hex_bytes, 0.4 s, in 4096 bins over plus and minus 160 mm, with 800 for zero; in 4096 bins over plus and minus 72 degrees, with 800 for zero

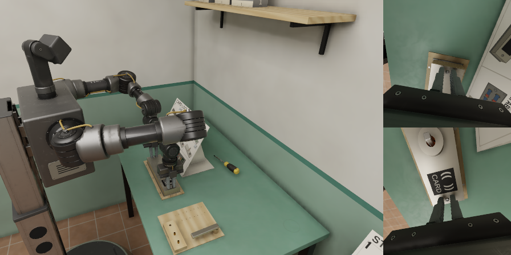R -92 824 945, 0 100 0, 92 0 40, 16. L -203 824 1190, 0 100 0, 92 0 39, 16. Base. Camera 874, 0 48 88, 100 -1 0

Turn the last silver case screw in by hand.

7FC80A7FB7FB802255DB180180A7F97F8803260DB6800800800
